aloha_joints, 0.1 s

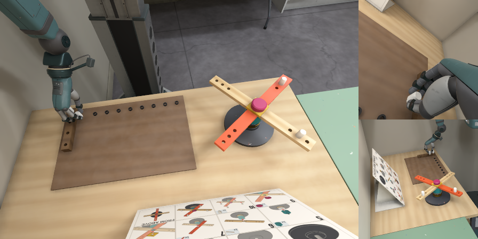R joints 4 62 130 -49 0, 455 -14 68, 0 0 -100, 100 -7 0, 9, tips 15 33 124, 24 56 125, 6 59 124. Torso joints 820. Base. Camera 774 392 605, -51 -9 -86, -9 99 -5
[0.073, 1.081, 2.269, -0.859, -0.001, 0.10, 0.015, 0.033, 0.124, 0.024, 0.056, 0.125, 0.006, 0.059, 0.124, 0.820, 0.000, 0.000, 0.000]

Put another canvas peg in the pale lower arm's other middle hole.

[-0.065, 1.056, 2.315, -0.880, -0.001, 0.00, 0.017, 0.045, 0.120, 0.023, 0.050, 0.123, 0.006, 0.054, 0.122, 0.820, 0.000, 0.000, 0.000]
